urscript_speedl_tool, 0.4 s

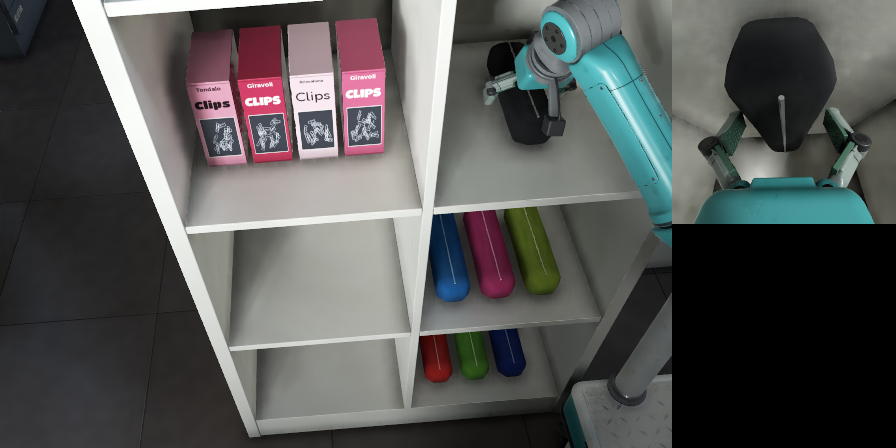R 262 672 795, -7 88 48, -100 -3 -8, 96. Camera 700, -4 78 63, 100 5 0

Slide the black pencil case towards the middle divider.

speedl(in_tool([0.002, 0.000, -0.001, 0.00, 0.01, 0.00]), a=5)
rq_move(106)
